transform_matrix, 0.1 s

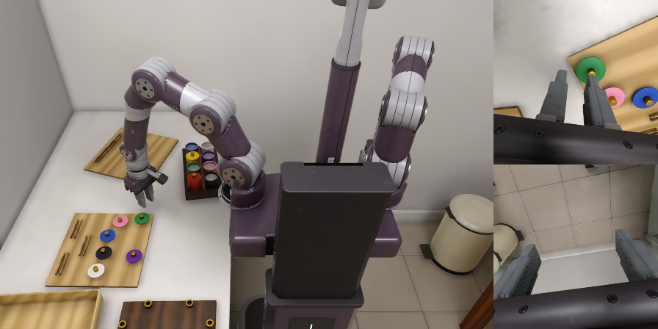R 309 -273 113, 0 0 -100, 0 100 0, 94. L 189 503 88, 0 -1 -100, -81 59 -1, 24. Base. Camera -732 190 1072, 74 -1 -67, -1 -100 1
right matrix: -1.000 0.000 -0.002 0.309 0.000 1.000 0.001 -0.273 0.002 0.001 -1.000 0.113; gripper: 0.094
left matrix: -0.591 -0.806 -0.001 0.189 -0.806 0.591 -0.010 0.503 0.008 -0.005 -1.000 0.088; gripper: 0.024
base: 0.000 0.000 0.000

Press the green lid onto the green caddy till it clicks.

left matrix: -0.592 -0.806 -0.008 0.173 -0.806 0.592 -0.001 0.522 0.005 0.006 -1.000 0.083
